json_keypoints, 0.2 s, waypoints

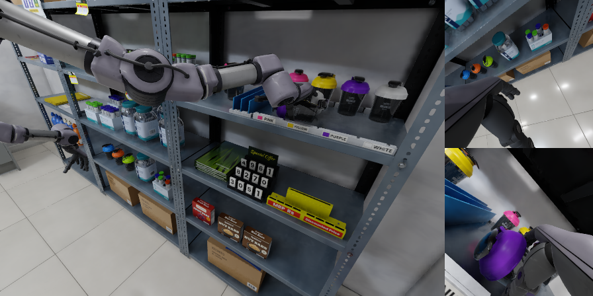R 630 -744 1302, 56 -22 -80, 81 -3 58, 95, tips 15 -8 124, 26 102 125, 5 101 125, -16 101 122, -38 96 106. L 330 263 858, -50 0 -87, -85 -18 49, 96, tips 15 12 123, 26 -105 124, 5 -106 125, -16 -106 122, -40 -102 103. Base. Camera -110 -816 1529, 78 38 -50, 45 -89 3
{"right": {"points": [562.5, -718.6, 1397.7, 583.1, -742.9, 1268.5, 676.8, -745.9, 1335.3], "thumb": [15.0, -8.4, 124.2], "index": [25.6, 101.9, 125.4], "middle": [5.0, 101.3, 125.4], "ring": [-15.6, 101.0, 121.6], "little": [-38.3, 95.6, 106.4]}, "left": {"points": [389.3, 262.5, 961.8, 280.1, 252.4, 886.0, 379.2, 273.2, 829.4], "thumb": [15.0, 12.0, 123.1], "index": [25.9, -105.4, 124.4], "middle": [5.0, -106.2, 125.3], "ring": [-16.1, -106.4, 121.7], "little": [-39.7, -102.0, 103.2]}, "base": [0.0, 0.0, 0.000]}

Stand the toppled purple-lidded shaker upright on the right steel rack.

{"right": {"points": [567.6, -718.6, 1397.9, 588.1, -743.1, 1268.7, 681.8, -745.7, 1335.1], "thumb": [14.8, -8.0, 124.4], "index": [25.1, 101.2, 125.3], "middle": [5.0, 101.0, 125.4], "ring": [-15.6, 101.3, 121.5], "little": [-38.6, 97.7, 105.0]}, "left": {"points": [388.8, 262.6, 962.3, 280.2, 252.3, 885.7, 379.7, 272.9, 829.8]}, "base": [0.1, -0.2, 0.000]}
